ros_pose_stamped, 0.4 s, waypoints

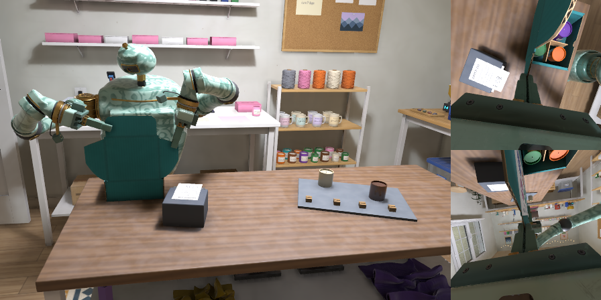R 617 -83 252, 4 94 -33, -100 1 -9, 2. L 621 120 194, 0 -31 -95, -100 2 0, 2. Base. Camera 1704 80 528, -93 18 -31, 18 98 2
right_pose: {position: {x: 0.6174, y: -0.0827, z: 0.2519}, orientation: {x: -0.594, y: 0.560, z: 0.379, w: 0.436}}
right_gripper: {position: 0.0020}
left_pose: {position: {x: 0.6206, y: 0.1198, z: 0.1940}, orientation: {x: 0.693, y: -0.704, z: 0.109, w: 0.110}}
left_gripper: {position: 0.0018}
base: {forward: 0.0000, left: 0.0000, turn_left: 0.000}

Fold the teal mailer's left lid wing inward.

right_pose: {position: {x: 0.6016, y: -0.0828, z: 0.2438}, orientation: {x: -0.673, y: 0.424, z: 0.199, w: 0.572}}
right_gripper: {position: 0.0034}
left_pose: {position: {x: 0.6211, y: 0.1189, z: 0.1942}, orientation: {x: 0.690, y: -0.707, z: 0.112, w: 0.107}}
left_gripper: {position: 0.0034}
base: {forward: 0.0000, left: -0.0002, turn_left: 0.000}
